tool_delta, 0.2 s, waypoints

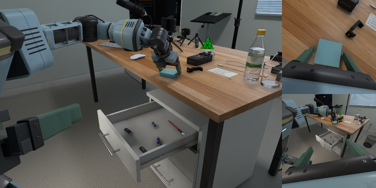R -142 129 205, 22 30 93, 97 -21 -16, 110. L 132 320 923, 32 83 47, 83 0 -56, 92. Camera 1085, -1 43 90, 100 3 0

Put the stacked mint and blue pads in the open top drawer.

L500500500500498500500
